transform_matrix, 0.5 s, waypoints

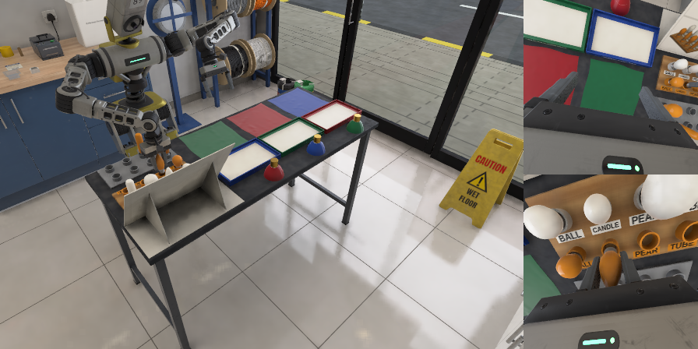R 496 -154 81, 0 0 -100, 1 -100 0, 34. L 419 229 265, 48 0 -88, 1 -100 0, 110. Base. Camera 1624 -572 967, -58 50 -64, 65 76 0
right matrix: 1.000 0.013 -0.001 0.496 0.013 -1.000 -0.001 -0.154 -0.001 0.001 -1.000 0.081; gripper: 0.034
left matrix: 0.876 0.006 0.482 0.419 0.008 -1.000 -0.001 0.229 0.482 0.005 -0.876 0.265; gripper: 0.110
base: 0.000 0.000 0.000

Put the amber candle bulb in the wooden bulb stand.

right matrix: 1.000 0.012 -0.001 0.496 0.012 -1.000 -0.001 -0.154 -0.001 0.001 -1.000 0.068; gripper: 0.029
left matrix: 0.876 0.006 0.482 0.418 0.007 -1.000 -0.001 0.230 0.482 0.005 -0.876 0.265
